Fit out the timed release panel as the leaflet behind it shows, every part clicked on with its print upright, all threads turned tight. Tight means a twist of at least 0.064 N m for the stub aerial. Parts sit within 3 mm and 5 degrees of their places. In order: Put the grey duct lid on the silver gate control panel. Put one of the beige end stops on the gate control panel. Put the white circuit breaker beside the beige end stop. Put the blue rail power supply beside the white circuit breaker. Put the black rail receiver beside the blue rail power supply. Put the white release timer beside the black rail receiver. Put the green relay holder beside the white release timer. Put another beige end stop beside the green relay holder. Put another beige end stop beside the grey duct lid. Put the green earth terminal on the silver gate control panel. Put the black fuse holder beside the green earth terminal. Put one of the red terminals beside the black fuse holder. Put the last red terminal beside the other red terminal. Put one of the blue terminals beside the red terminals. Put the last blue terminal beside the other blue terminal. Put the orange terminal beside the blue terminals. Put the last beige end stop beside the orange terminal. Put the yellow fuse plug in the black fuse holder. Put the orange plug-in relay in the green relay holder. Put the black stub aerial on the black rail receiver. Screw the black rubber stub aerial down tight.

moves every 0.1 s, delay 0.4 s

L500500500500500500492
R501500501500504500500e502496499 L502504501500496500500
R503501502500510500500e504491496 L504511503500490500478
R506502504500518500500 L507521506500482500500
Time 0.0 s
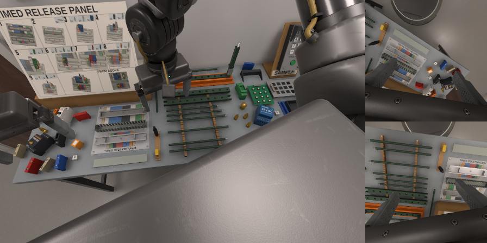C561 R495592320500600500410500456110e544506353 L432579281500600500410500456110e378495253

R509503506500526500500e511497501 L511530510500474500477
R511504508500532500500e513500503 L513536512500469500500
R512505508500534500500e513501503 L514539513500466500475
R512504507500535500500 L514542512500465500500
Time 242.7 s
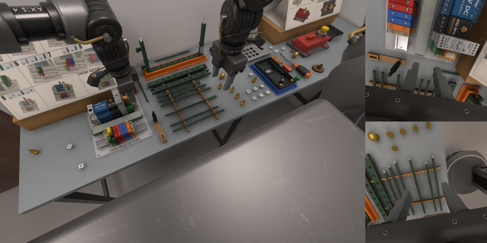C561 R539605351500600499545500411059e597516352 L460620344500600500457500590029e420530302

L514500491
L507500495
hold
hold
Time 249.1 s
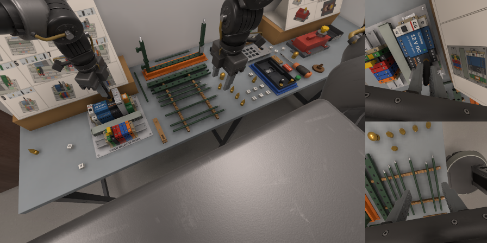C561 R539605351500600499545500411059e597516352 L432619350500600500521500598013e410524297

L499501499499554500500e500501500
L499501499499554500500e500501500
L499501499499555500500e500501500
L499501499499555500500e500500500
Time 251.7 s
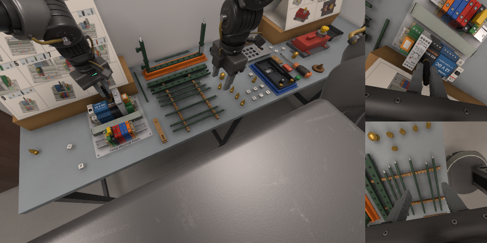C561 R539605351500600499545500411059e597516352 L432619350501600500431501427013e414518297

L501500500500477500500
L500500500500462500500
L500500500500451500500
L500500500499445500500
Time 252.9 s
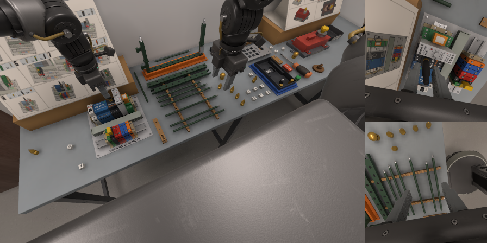C561 R539605351500600499545500411059e597516352 L432619349501600500562500421023e408527297

L500500499499443500500
L500499499499443500500e500499500
L500500500499443500500e501498500
L500500500500443500500e500499500
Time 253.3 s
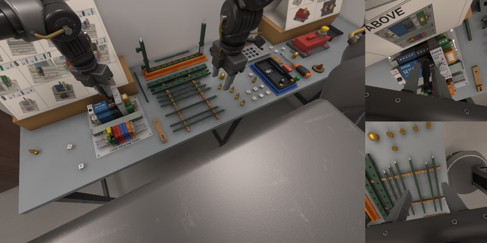C561 R539605350500600499545500411059e597516352 L432620350501600500600499492023e406531297

L500500500500443500500e500499500
L499499500499444500500
L500500500499444500500e502500501
L500501499499443500500e502496500
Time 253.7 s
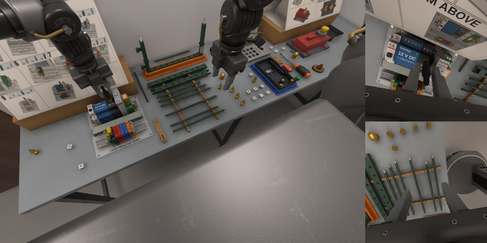C561 R539605350500600499545500411059e597516352 L433620350501600500574499568023e406531297

L500500500500442500500e501497500
L500499500500442500500e500499500
L500499500500443500500e500500500
L500500499499443500500e501502501
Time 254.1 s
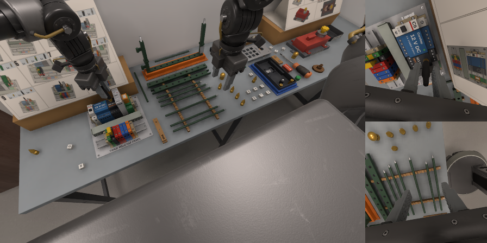C561 R539605350500600499545500411059e597516352 L432620350501600500502500600023e406531297

L500500499499443500500e500501500
L500500500500443500500e500500500
L500500500500444500500e500500500
L500500500500447500500
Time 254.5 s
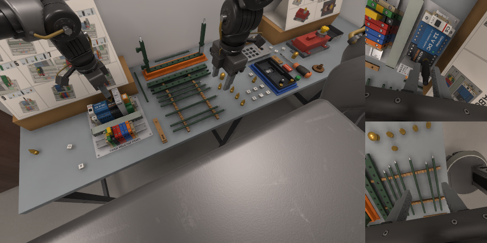C561 R539605351500600499545500411059e597516352 L432619350501600501427500569023e406530297

L500500500499454500500e500506501
L500500500500468500500
L500500499500485500500
hold
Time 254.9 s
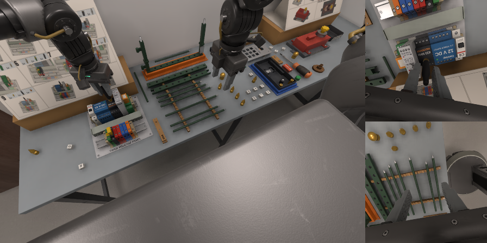C561 R539605351500600499545500411059e597516352 L432620350500600501400500494023e406531297

hold
L500500500500500500500
L500500500500500500485
hold
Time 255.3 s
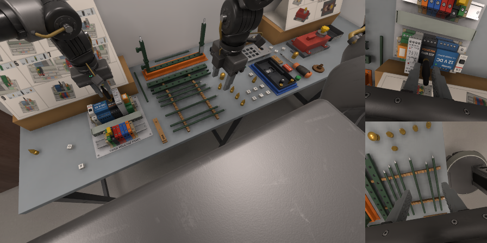C561 R539605350500600499545500411059e597516352 L432620349500600500410500457023e406533297

hold
hold
L499500500500502500500
L499500500500515500494
L499500500500531500500
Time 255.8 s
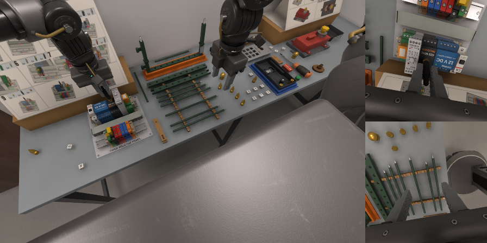C561 R539605350500600499545500411059e597516352 L432620349500600500410500457014e406533297

L499500500500544500500e505488500
L499500500500552500500
L500500500500557500500
L500499500500557500500
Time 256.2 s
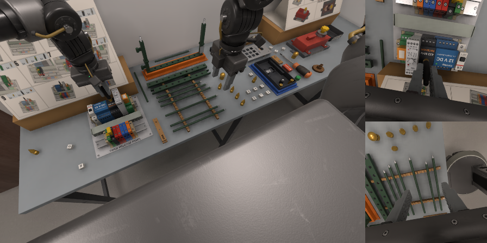C561 R539605351500600499545500411059e597516352 L432620350500600500404500471013e406532297

L499499500500558500500e508485500
L500499500500558500500
L499499500500557500500
L499499500500557501500e506492500
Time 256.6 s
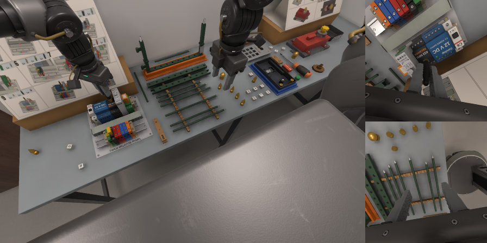C561 R539605351500600499545500411059e597516352 L432620350500600500410500544013e408528297

L500499500500557501500e502498500
L499499500500557500500e499501500
L499499500500557500500
L500499500501556501500e501498500
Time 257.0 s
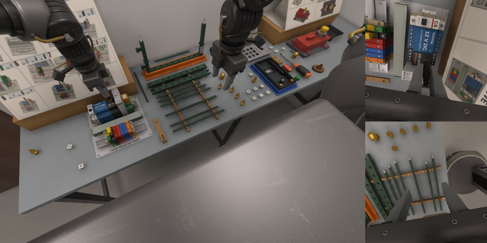C561 R539605351500600499545500411059e597516352 L432620350500600500471500596013e411522297

L500499500501557500500e497501499
L499499500500558500500e498501499
L499499500500558500500e500500500
L499499500500557500500e499499499
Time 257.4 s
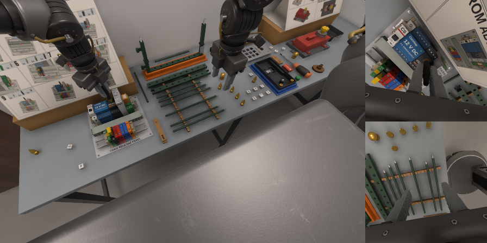C561 R539605351500600499545500411059e597516352 L432620350500600500550500586013e411522297

L499499499501556500500e500498500
L499499499501557500500e500498500
L499499500500557500500e500499500
L499499500500557500500e500500500
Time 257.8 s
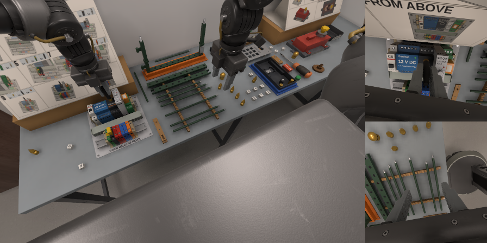C561 R539605351500600499545500411059e597516352 L432620350500600500598500521014e411522297

L499499500500558500500e501499500
L499499500500557500500e498500499
L499499500500557500500e499499499
L499499500500557500500e500498499
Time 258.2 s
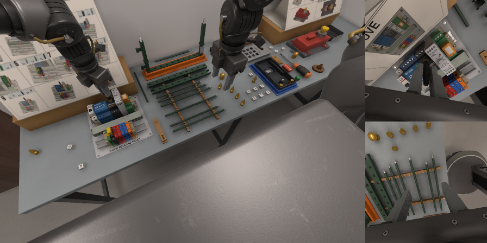C561 R539605350500600499545500411059e597516352 L432620350500600500582500443014e411522297

L499499500501557500500
L499499500500557500500
L499499500500550500500
L499499500500541500500
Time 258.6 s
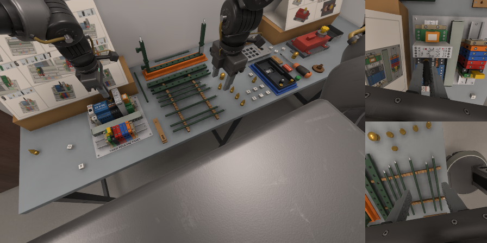C561 R539605350500600499545500411059e597516352 L432620350500600500514500401014e411522297

L499499500500524500500
hold
hold
hold
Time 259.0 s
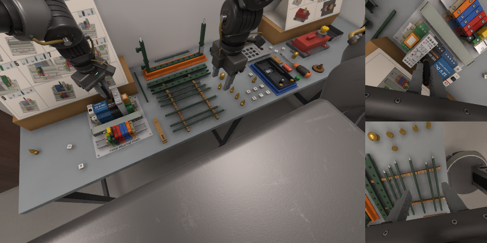C561 R539605351500600499545500411059e597516352 L432620350501600500443501418014e413518297

L499499500500500500510
hold
hold
hold
L500500500500491500500
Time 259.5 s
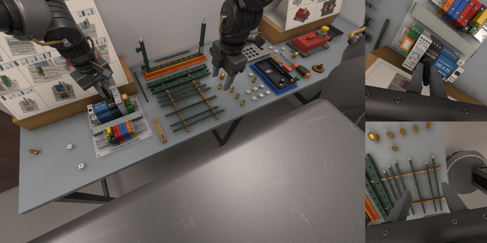C561 R539605350500600499545500411059e597516352 L432620350501600500431500427014e415517297

L500500500500476500500
L500500499500462500500
L500500499500451500500
L500500500500445500500
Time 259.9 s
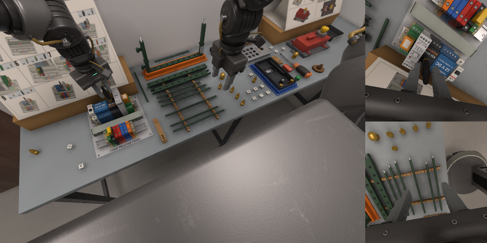C561 R539605351500600499545500411059e597516352 L432620350501600500431500427024e415517297

L500500500499443500500
L500500500499443500500
L501500499499443500500
L500500500500443501500
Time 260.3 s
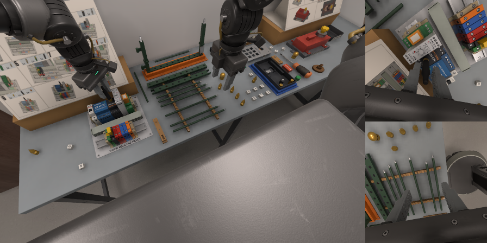C561 R539605351500600499545500411059e597516352 L432620350500600500474501403024e412520297

L500500500500443500500
L500500500500444500500
L500500500499443500500e497508500
L500500499499443500500e500504501
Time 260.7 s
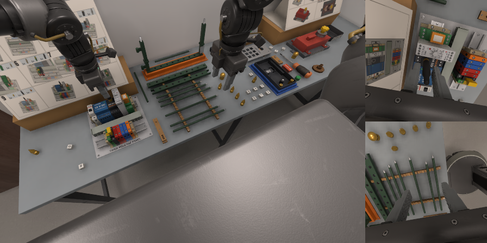C561 R539605350500600499545500411059e597516352 L432620350501600500553499415024e409526297

L500499500499443500500e500500500
L500500500500443500500e500499500
L500500500500443501500e499499499
L500500499500443501500e500499500
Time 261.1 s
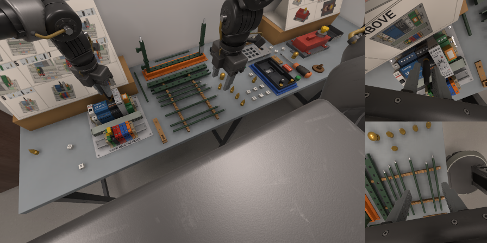C561 R539605351500600499545500411059e597516352 L432620350501600500598499481024e407531297

L500499500499443500500e500500500
L500500500499443500500e499500499
L500500500500442500500e500500500
L500500500500443500500e498500499
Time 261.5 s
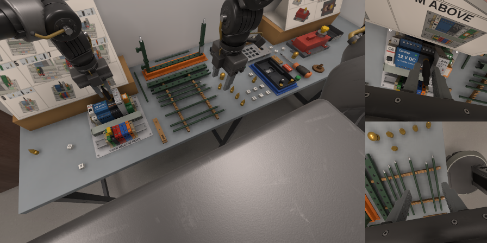C561 R539605351500600499545500411059e597516352 L432620350501600500581499559024e406531297

L500499500500443500500e499498499
L500500499499443500500e500501500
L500500499499443500500e500500500
L500500500499442500500e499500499
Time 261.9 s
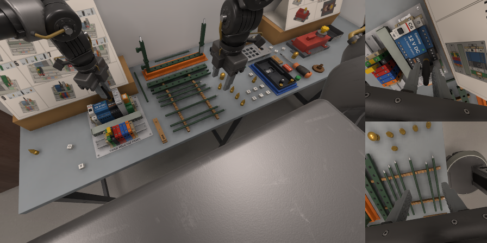C561 R539605350500600499545500411059e597516352 L432620350501600500512500599024e406531297

L500500500500443500500e500500500
L500500500500443500500e500500500
L500500500500443500500e499502500
L500500500500446500500
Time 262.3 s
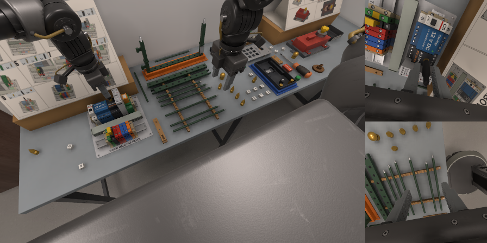C561 R539605351500600499545500411059e597516352 L432620350501600500435500576024e406531297

L500500499500454500500e499507501
L499500499499467499500
L500500500500485499500
L500500500500496500500
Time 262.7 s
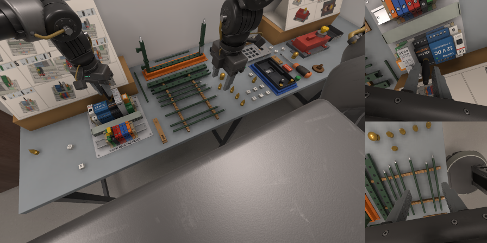C561 R539605351500600499545500411059e597516352 L432620350500600501400500504024e406531297

hold
hold
L500499500500501500484
hold
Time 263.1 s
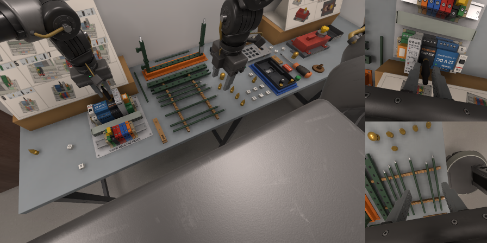C561 R539605350500600499545500411059e597516352 L432620349501600500410501457024e405533297

L500500500500500500500
hold
hold
hold
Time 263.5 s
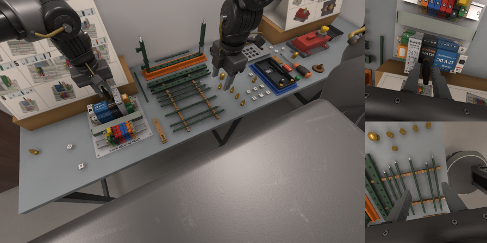C561 R539605350500600499545500411059e597516352 L432620350500600500410501457024e405533297

L500500500500508500500e500496499
L500500500500523500500
L500500500501538500500
L500500500501549500500e503488499
L499500500501555500500
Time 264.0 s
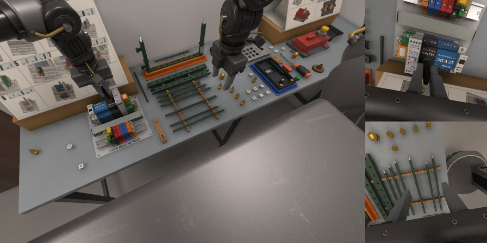C561 R539605351500600499545500411059e597516352 L432620350500600500410501457014e406533297

L499500500501557500500
L500500500501556500500e506485499
L500500500501556500500
L499500500501557500500
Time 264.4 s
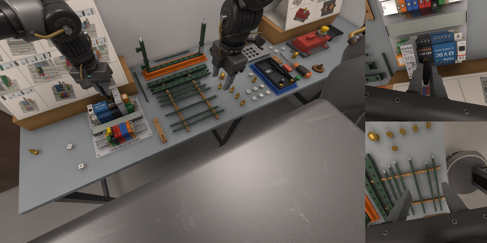C561 R539605351500600499545500411059e597516352 L432619350501600500400501505014e407530297

L499500500501558500500
L499500500501557500500e501496499
L499500500501557500500e499499499
L499500500501556500500e498500499
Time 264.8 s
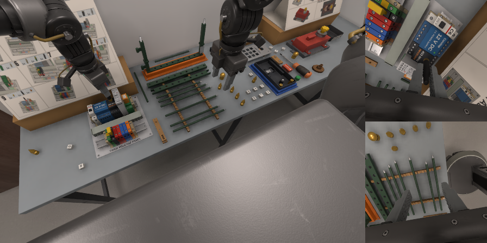C561 R539605351500600499545500411059e597516352 L432620350501600500435500576014e409524297

L499500500501557500500e498500499
L499500500501557500500e498500499
L500500500501557500500e498500499
L500500500501557500500e499499499
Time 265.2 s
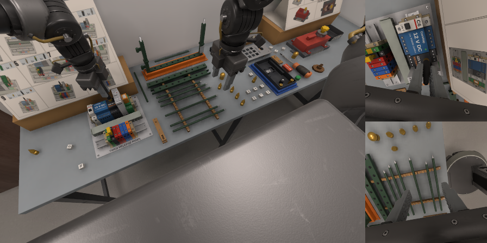C561 R539605350500600499545500411059e597516352 L432619349501600500512500599014e411522297

L500500500501557500500e499499499
L500500500501557499500e498499499
L499500500501557499500e496501499
L500500500501557499500e497501499
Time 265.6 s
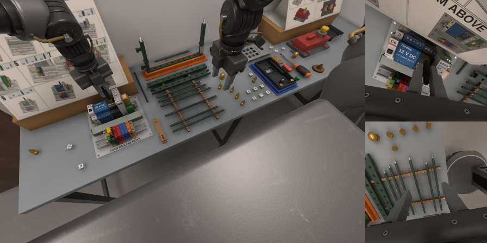C561 R539605350500600499545500411059e597516352 L432620349501600500581500559014e411522297

L500500500501557499500e499499499
L500500500501558499500e498500499
L500500500501557499500e497500499
L500500500501557499500e497500499
